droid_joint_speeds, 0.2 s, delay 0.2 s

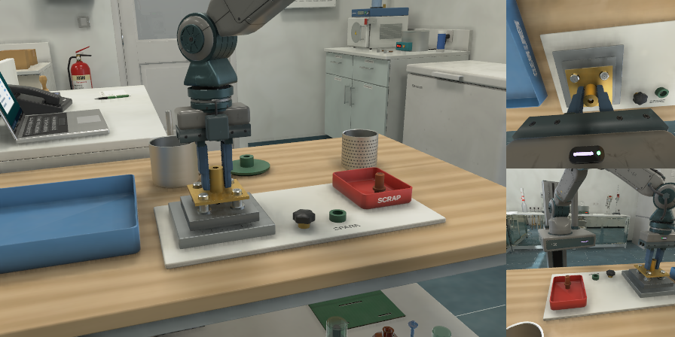R joints -5 51 21 74 -19 58 45, 657 183 84, -1 0 -100, -27 -96 0, 24. Torso joints 553. Base. Camera 24 495 333, 81 -49 -31, -53 -85 -3

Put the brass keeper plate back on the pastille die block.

[0.00, 0.03, -0.01, 0.01, -0.01, -0.04, 0.00, 0.88, 0.000, 0.000, 0.000, 0.00]
